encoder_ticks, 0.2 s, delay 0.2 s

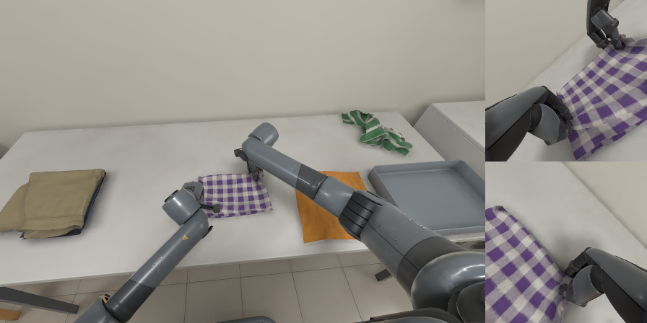R joints 42 23 -47 68 38 -73 35, 623 -115 828, -40 -4 -92, 91 9 -40, 0, tips 18 41 122, 24 57 125, 6 58 124, -13 51 121. L joints 6 21 -42 100 -11 -62 50, 532 99 823, 7 2 -100, -100 3 -7, 0, tips 18 -44 121, 25 -59 124, 6 -57 123, -13 -55 121. Torso joints 736. Base. Head -7 49. Camera 128 -9 1488, 66 -8 -75, -12 -99 0
2528,2304,1515,2816,2481,1212,2449,0,18,41,122,24,57,125,6,58,124,-13,51,121,2122,2289,1574,3184,1924,1343,2615,0,18,-44,121,25,-59,124,6,-57,123,-13,-55,121,736,0,0,2048,1970,2602

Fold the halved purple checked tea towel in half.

2528,2304,1515,2816,2481,1212,2449,0,21,64,112,22,40,117,6,50,121,-13,51,121,2120,2290,1575,3192,1925,1338,2613,0,19,-53,117,24,-50,121,6,-54,122,-13,-53,121,736,0,0,2048,1970,2602
